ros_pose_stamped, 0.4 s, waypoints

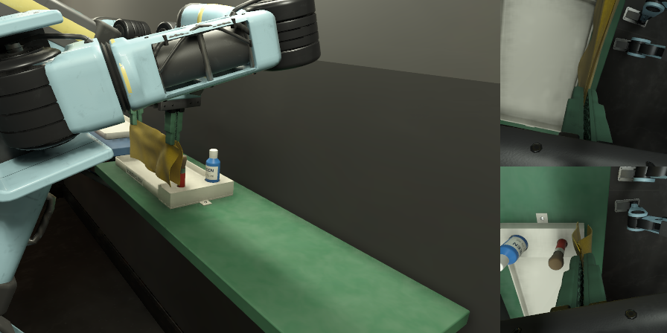R 367 2 172, -1 7 -100, -98 -22 0, 3. L 366 199 173, -1 -9 -100, -100 -3 1, 3. Base. Camera -34 -761 401, 60 73 -32, 78 -62 7
right_pose: {position: {x: 0.3674, y: 0.0018, z: 0.1722}, orientation: {x: -0.781, y: 0.623, z: 0.027, w: 0.023}}
right_gripper: {position: 0.0033}
left_pose: {position: {x: 0.3664, y: 0.1989, z: 0.1730}, orientation: {x: 0.718, y: -0.695, z: 0.027, w: 0.033}}
left_gripper: {position: 0.0035}
base: {forward: 0.0000, left: 0.0000, turn_left: 0.000}

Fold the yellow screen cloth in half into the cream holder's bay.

right_pose: {position: {x: 0.3638, y: 0.0948, z: 0.1635}, orientation: {x: -0.797, y: 0.603, z: 0.030, w: 0.025}}
right_gripper: {position: 0.0048}
left_pose: {position: {x: 0.3645, y: 0.2924, z: 0.1661}, orientation: {x: 0.718, y: -0.695, z: 0.024, w: 0.031}}
left_gripper: {position: 0.0050}
